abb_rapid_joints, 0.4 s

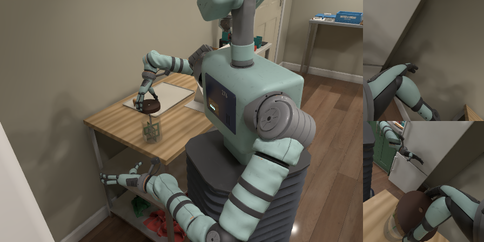R joints -37 47 48 128 126 -100 0, 208 -433 184, -9 15 -99, 86 51 0, 81, tips 13 -16 100, 18 92 103, 4 91 105. L joints 41 23 -76 98 121 37 -11, 402 -138 121, 6 -99 -14, -100 -6 0, 81, tips 13 32 89, 18 -110 90, 3 -111 91. Torso joints 297. Base. Camera 456 650 779, -30 -80 -53, -93 37 -4
T_ROB_R: MoveAbsJ [-36.5,46.8,47.9,127.6,126.4,-99.5,0.1], vmax, fine, tool0;
T_ROB_R: g_MoveTo 80.6;
T_ROB_R: Set_thumb [12.7,-16.4,100.4];
T_ROB_R: Set_index [17.6,92.2,102.6];
T_ROB_R: Set_middle [3.9,91.5,105.2];
T_ROB_L: MoveAbsJ [40.6,22.9,-75.7,97.6,121.3,37.0,-11.5], vmax, fine, tool0;
T_ROB_L: g_MoveTo 80.6;
T_ROB_L: Set_thumb [13.0,31.5,89.0];
T_ROB_L: Set_index [17.8,-109.9,89.5];
T_ROB_L: Set_middle [3.2,-110.6,90.7];
Set_torso [296.8];
Set_base [0.0,0.0,0.0];

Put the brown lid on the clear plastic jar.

T_ROB_R: MoveAbsJ [-35.2,44.8,44.4,126.4,122.8,-99.5,-1.5], vmax, fine, tool0;
T_ROB_R: Set_thumb [12.0,-8.4,102.4];
T_ROB_R: Set_index [16.9,82.0,105.5];
T_ROB_R: Set_middle [4.6,82.9,106.2];
T_ROB_L: MoveAbsJ [40.4,22.5,-76.3,96.0,120.3,36.4,-9.3], vmax, fine, tool0;
T_ROB_L: Set_thumb [13.2,31.8,88.8];
T_ROB_L: Set_index [17.8,-109.9,90.2];
T_ROB_L: Set_middle [3.3,-110.1,91.5];
Set_torso [316.9];
Set_base [0.1,0.1,0.0];
